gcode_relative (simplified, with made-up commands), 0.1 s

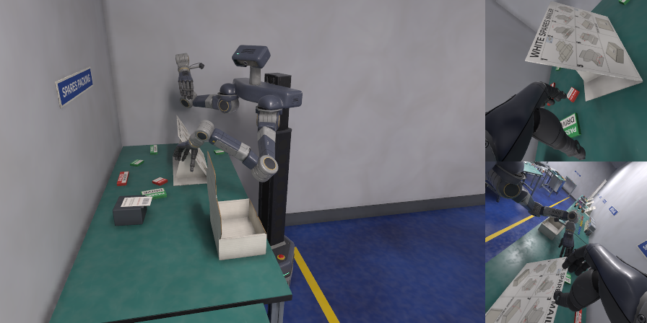R 335 -175 1222, 5 20 -98, 25 95 21, 44, tips 15 18 124, 21 76 125, 4 77 125, -13 77 121, -28 79 109. L 489 148 980, 22 -11 -97, -6 99 -12, 96, tips 15 10 124, 21 -100 126, 4 -103 125, -13 -102 122, -28 -101 104. Base. Camera 955 1468 1552, -47 -80 -38, -87 50 1

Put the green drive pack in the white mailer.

T1 G91 G1 X0.0 Y0.0 Z0.0 A0.0 B0.0 C0.0 S43.9
T2 G91 G1 X24.6 Y-11.2 Z-6.3 A1.1 B-1.9 C-1.6 S96.0
T2 M100 (little) 0.0 -1.2 -0.4
